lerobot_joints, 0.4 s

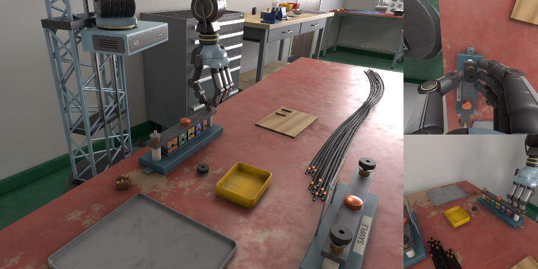R joints 45 31 23 126 -26 25 10, 532 -224 120, 4 0 -100, 98 -21 4, 27, tips 0 -25 175, 30 21 177, 0 25 178, -30 20 177. Torso joints 490. Camera 812 -1107 477, -29 84 -47, 94 34 3
{"j1.pos": 45.3, "j2.pos": 30.8, "j3.pos": 22.6, "j4.pos": 126.4, "j5.pos": -25.8, "j6.pos": 24.7, "j7.pos": 9.7, "grip.pos": 18, "thumb_x.pos": 0.0, "thumb_y.pos": -25.4, "thumb_z.pos": 175.3, "index_x.pos": 30.3, "index_y.pos": 20.6, "index_z.pos": 176.8, "middle_x.pos": 0.0, "middle_y.pos": 25.1, "middle_z.pos": 178.5, "ring_x.pos": -30.3, "ring_y.pos": 20.1, "ring_z.pos": 176.9, "t1.pos": 490.5}

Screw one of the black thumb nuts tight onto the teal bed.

{"j1.pos": 32.0, "j2.pos": 29.2, "j3.pos": 8.6, "j4.pos": 126.2, "j5.pos": -15.0, "j6.pos": 23.6, "j7.pos": 48.6, "grip.pos": 8, "thumb_x.pos": 0.0, "thumb_y.pos": -20.9, "thumb_z.pos": 174.0, "index_x.pos": 30.3, "index_y.pos": 20.2, "index_z.pos": 176.8, "middle_x.pos": 0.0, "middle_y.pos": 17.9, "middle_z.pos": 176.8, "ring_x.pos": -30.3, "ring_y.pos": 20.0, "ring_z.pos": 176.9, "t1.pos": 490.7}
